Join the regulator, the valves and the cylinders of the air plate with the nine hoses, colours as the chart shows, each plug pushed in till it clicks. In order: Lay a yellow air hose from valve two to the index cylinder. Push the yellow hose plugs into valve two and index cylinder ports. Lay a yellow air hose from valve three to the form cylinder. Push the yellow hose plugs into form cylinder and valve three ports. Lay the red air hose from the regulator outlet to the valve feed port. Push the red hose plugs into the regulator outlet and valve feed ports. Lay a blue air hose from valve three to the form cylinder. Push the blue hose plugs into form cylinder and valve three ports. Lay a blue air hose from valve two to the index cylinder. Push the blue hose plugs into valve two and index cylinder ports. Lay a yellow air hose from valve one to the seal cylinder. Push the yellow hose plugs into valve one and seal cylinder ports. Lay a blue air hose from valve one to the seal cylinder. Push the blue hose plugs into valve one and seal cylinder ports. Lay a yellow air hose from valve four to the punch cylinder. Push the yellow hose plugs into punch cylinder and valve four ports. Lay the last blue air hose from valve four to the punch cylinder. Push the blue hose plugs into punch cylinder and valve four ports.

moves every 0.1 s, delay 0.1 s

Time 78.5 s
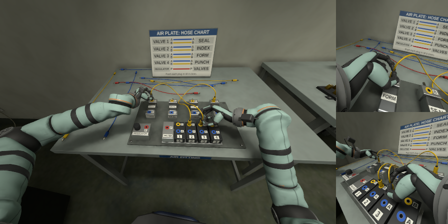C546 R530587318420559487478493597000t517530590i520544591m506537559e587613249 L478587360570559541548504413000t516469590i519456591m506463559e394568287 E509533

R500510503m500500497 L500511503
R500512504i496494497e492506497 L500513504t499493497m500500497
R499511504m500500498 L501514504
R499512503m500500498 L501513503
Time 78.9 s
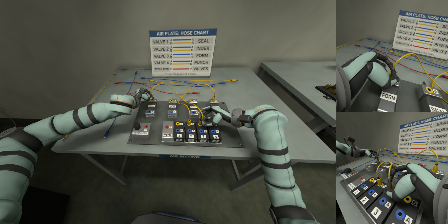C546 R531589320420558487478492597000t518531590i520544591m506537556e585614249 L478589361570559541548504413000t517469589i518455591m506463555e394570288 E509533

Lm500499498
R502513503
L501512503
hold
hold
